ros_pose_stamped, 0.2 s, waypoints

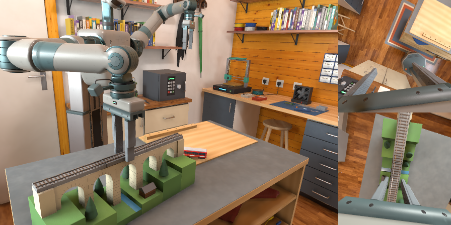R 517 -629 162, 1 0 -100, -91 42 -1, 43. L 388 400 435, 0 0 -100, 0 -100 0, 128. Base. Camera 835 -1153 470, -32 90 -29, 94 35 4
right_pose: {position: {x: 0.5169, y: -0.6288, z: 0.1618}, orientation: {x: -0.539, y: 0.842, z: -0.004, w: 0.004}}
right_gripper: {position: 0.0432}
left_pose: {position: {x: 0.3877, y: 0.4002, z: 0.4350}, orientation: {x: 1.000, y: 0.000, z: 0.000, w: 0.001}}
left_gripper: {position: 0.1280}
base: {forward: 0.0000, left: 0.0000, turn_left: 0.000}

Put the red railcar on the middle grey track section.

right_pose: {position: {x: 0.5191, y: -0.6211, z: 0.1816}, orientation: {x: -0.534, y: 0.846, z: -0.004, w: 0.004}}
left_pose: {position: {x: 0.3878, y: 0.4006, z: 0.4349}, orientation: {x: 1.000, y: 0.000, z: 0.000, w: 0.001}}
base: {forward: -0.0001, left: 0.0000, turn_left: 0.000}
